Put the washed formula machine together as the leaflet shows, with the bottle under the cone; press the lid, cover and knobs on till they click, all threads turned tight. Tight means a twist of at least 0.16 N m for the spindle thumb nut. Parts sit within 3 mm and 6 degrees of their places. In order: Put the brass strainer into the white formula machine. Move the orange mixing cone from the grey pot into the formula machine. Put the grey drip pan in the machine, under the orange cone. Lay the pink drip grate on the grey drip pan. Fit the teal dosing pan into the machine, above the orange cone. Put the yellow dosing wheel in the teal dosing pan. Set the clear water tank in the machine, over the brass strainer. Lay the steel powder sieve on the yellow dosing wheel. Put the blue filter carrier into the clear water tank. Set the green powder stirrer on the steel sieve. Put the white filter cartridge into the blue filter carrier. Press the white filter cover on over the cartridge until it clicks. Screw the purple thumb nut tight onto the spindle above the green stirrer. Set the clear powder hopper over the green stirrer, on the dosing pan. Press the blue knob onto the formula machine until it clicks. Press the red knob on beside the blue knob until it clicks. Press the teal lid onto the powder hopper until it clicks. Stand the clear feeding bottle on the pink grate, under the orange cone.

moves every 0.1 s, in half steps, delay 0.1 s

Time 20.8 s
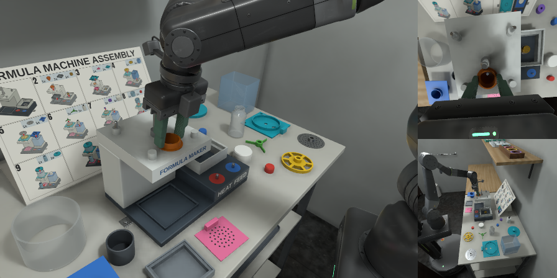C533 R488578368488599511566499575041e573475341

hold
hold
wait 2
R502474500
R506450497498500502540
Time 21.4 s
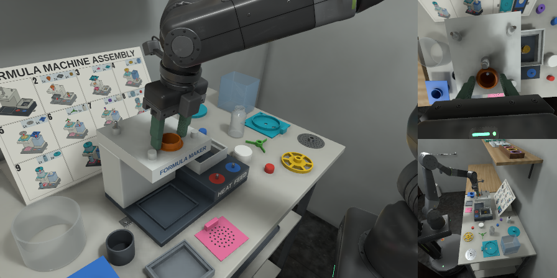C533 R488578368488599511566499575057e573475341

R513444492493498507540
R520454487486494514540
R526470482481494521540
R527482480480494525540
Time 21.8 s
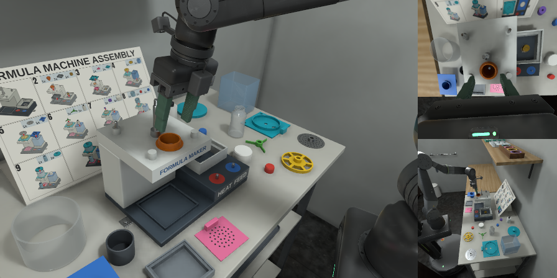C533 R491567366480598504564510576061e582472341

R529488479478494530538
R529490477478496532500
R531492477480498531500
R533498475483500533500
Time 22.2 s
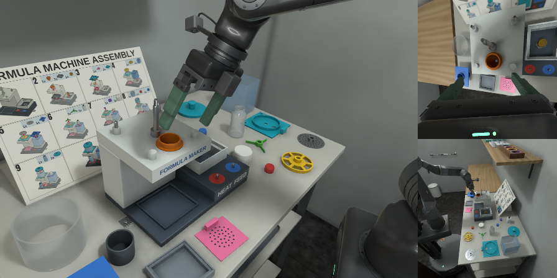C533 R497565361459590488556536575110e597469340

R532508473485504533500
R532518471487506532500
R528532470489510532500
R526544468492516529500
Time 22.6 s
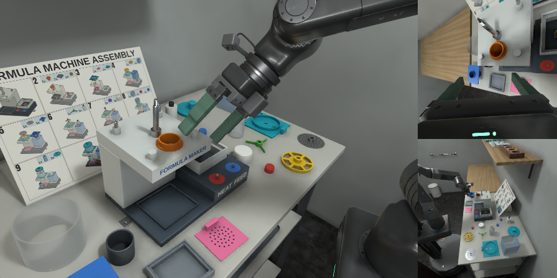C533 R504568355437575481546556568110e610468339

R523554464502518524500
R519558465509516517500
R513554468515512508500
R506546471523506503500
